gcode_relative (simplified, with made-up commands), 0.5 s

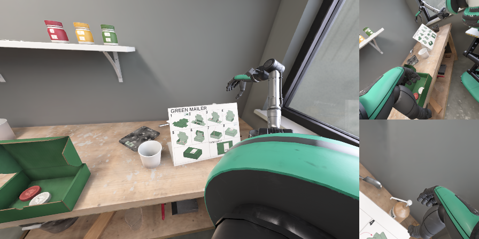R 308 -788 322, 27 -12 -95, 88 -38 30, 63, tips 15 8 124, 21 85 126, 3 85 126, -12 86 121, -27 88 110. L 478 299 332, -7 -14 -99, -10 99 -14, 76, tips 15 -1 125, 21 -92 126, 4 -92 125, -13 -93 122, -28 -94 108. Base. Head -48 28. Camera 85 -67 524, 57 -65 -50, -74 -67 4

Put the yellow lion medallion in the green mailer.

T2 G91 G1 X0.0 Y0.0 Z0.0 A0.0 B0.0 C0.0 S76.1
M100 (base) -32.9 -101.4 2.2
